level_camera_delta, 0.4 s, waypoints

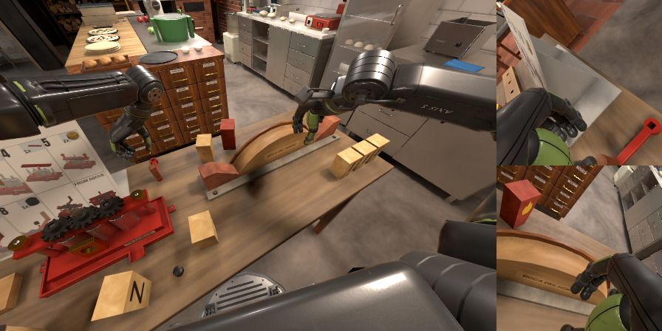R 161 310 390, 0 100 0, -23 0 97, 38, tips 15 20 125, 24 73 125, 7 73 125, -10 40 66, -22 39 59. L -351 369 389, 0 100 0, 96 0 28, 32, tips 15 -24 124, 21 -70 125, 4 -70 125, -13 -71 122, -27 -73 109. Base. Camera 1317, 0 76 65, 100 0 0

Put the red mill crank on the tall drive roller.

R500500500500500500501t500500499i500500500m500499500r500500500l500500500 L502520515500471500501t500500500i500500500m500500500r500500500l500500500 B500500500
